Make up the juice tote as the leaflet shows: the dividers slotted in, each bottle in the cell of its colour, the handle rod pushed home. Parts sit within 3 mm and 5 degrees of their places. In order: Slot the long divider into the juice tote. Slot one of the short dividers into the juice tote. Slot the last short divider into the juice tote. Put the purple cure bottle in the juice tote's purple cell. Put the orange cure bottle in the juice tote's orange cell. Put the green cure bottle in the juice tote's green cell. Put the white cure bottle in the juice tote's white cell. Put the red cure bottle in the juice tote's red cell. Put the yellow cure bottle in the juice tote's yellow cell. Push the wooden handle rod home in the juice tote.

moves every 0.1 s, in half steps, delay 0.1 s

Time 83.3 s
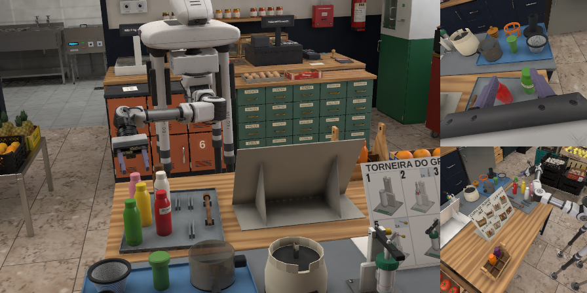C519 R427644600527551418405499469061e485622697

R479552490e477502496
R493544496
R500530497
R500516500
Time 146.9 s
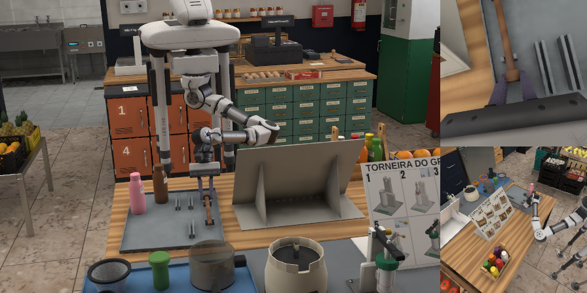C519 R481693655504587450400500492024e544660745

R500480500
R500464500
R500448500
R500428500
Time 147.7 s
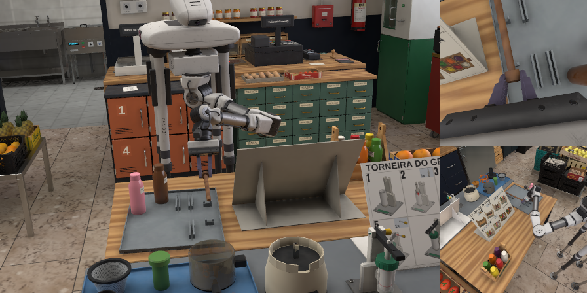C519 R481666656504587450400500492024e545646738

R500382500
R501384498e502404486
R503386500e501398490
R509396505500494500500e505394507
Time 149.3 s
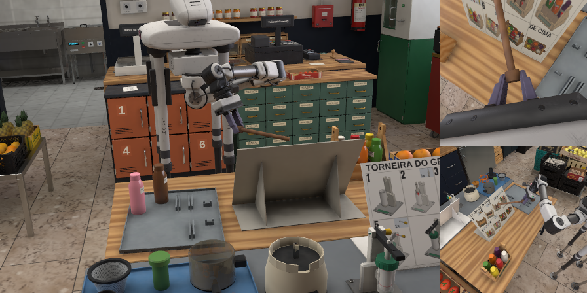C519 R518639680541587471443499418024e554600763

R584536550501444498500e506486542
R584536550500444500500e500470547
R582536548500444500500
R576534546500448500500
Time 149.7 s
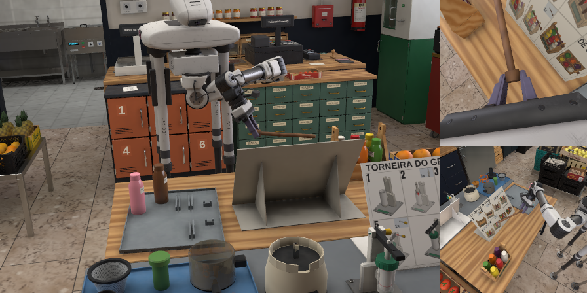C519 R535646690549587490480500402024e555597772

R570530541500454500500
R557524535500462500500
R545518527500470500500
R530514517501480498500
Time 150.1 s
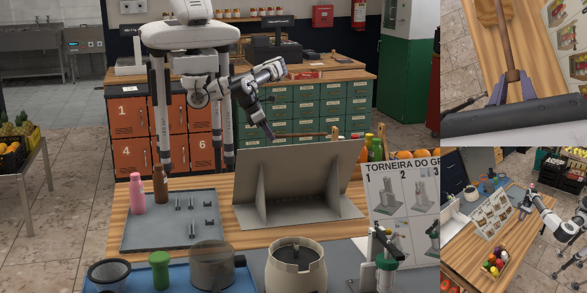C519 R547652698549587504509500400024e556599777

R519508511501486498500
R509504505
hold
hold
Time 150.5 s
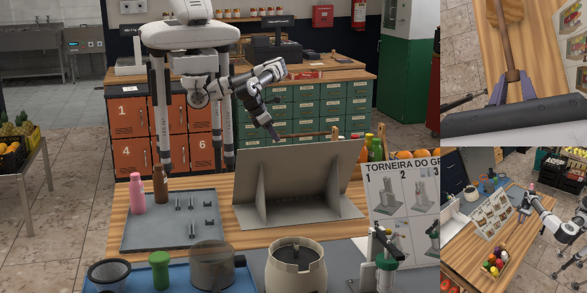C519 R550653699549587507515500401024e557599778

hold
R503498500
R506498500
R508498499
R513500500
R517500501
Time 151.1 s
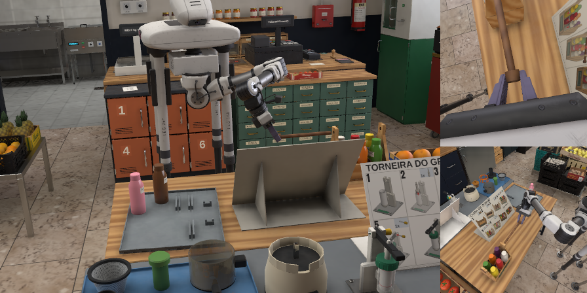C519 R551653699549587507515500401024e557599778

R521500502
R531500503
R540500505
R552500507
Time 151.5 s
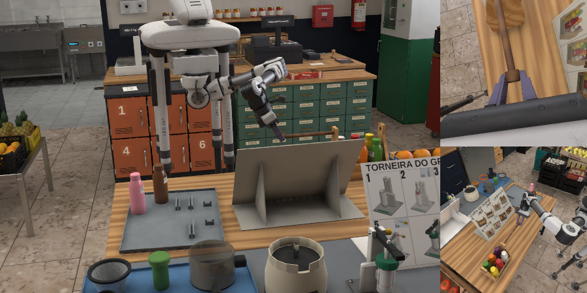C519 R556653700549587507515500401024e557600781

R560500509
R570500510
R575498511
R578498511
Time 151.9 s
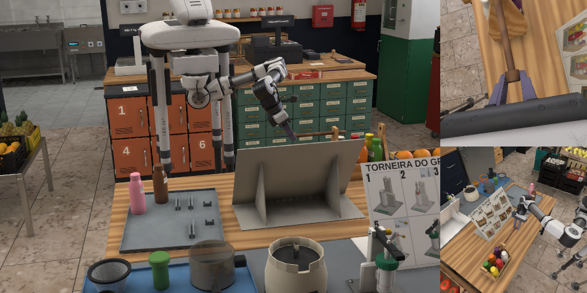C519 R569653702549587507515500401024e558601787

R578500511
R578500511
R575500511
R570500510
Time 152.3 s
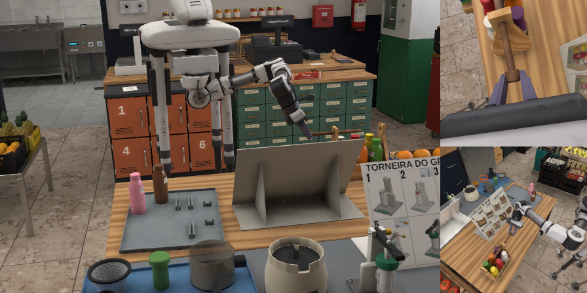C519 R585653704549587507515500401024e558602790

R563500509
R552500507
R540500505
R531500503
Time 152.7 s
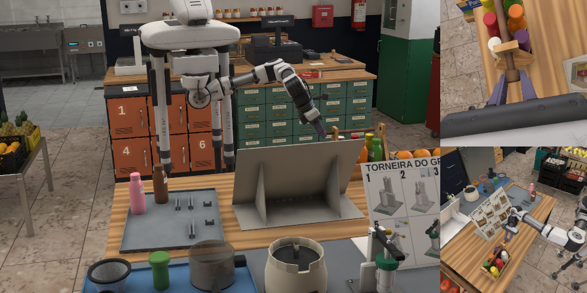C519 R597653706549587507515500401024e558603791

R524498502
R519498503
R516500503
R512500502
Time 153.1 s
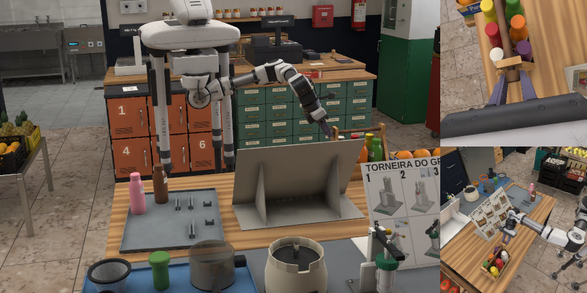C519 R602653707549587507515500401024e558604791

R507500501
hold
hold
R500500500
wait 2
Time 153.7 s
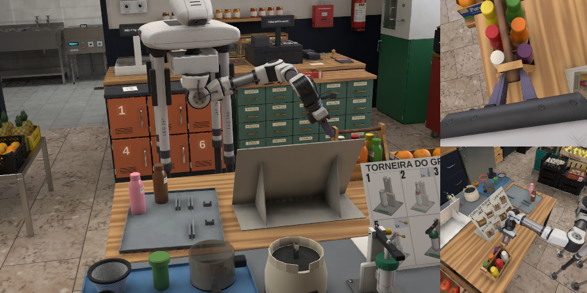C519 R603653707549587507515500401024e558604791

hold
R500500500500500500516
hold
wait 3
R500500500
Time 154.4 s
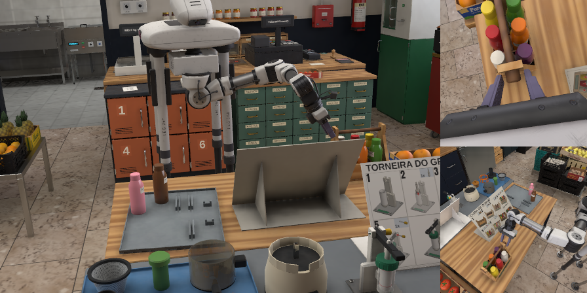C519 R603653707549587507515500401040e558604792

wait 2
R496494502
R490486502500500500504
R479474500
R469464500500500500507
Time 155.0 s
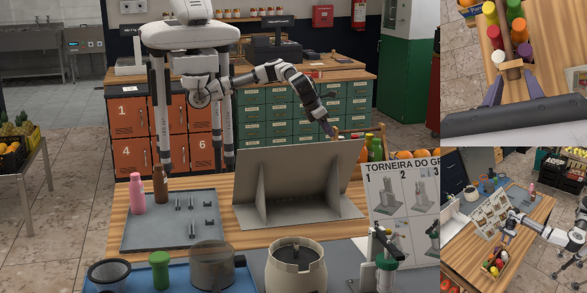C519 R601650707549587507515499401040e558602792

R453456502
R441454508500500500511
R430454512
R423458516502500501512
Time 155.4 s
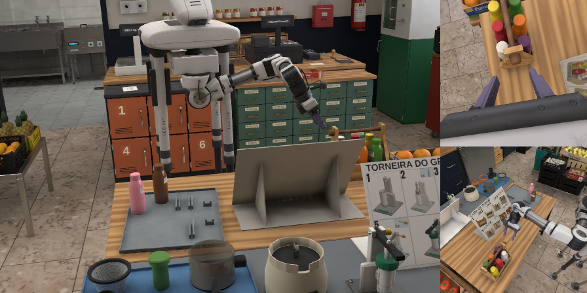C519 R589641708550587507514499401058e556596794

R421462519
R422470521500500500507
R434476520
R445482516e499502507
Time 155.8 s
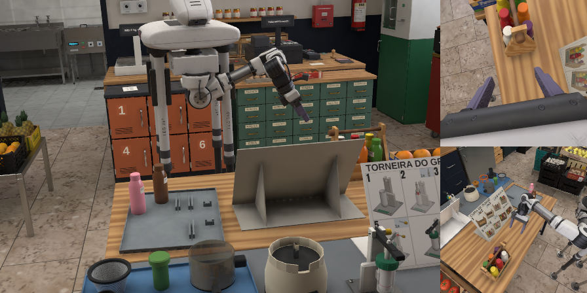C519 R574634712550586506514499401078e553591798

R461486512e503508503
R476492506
hold
R496500502502498501505
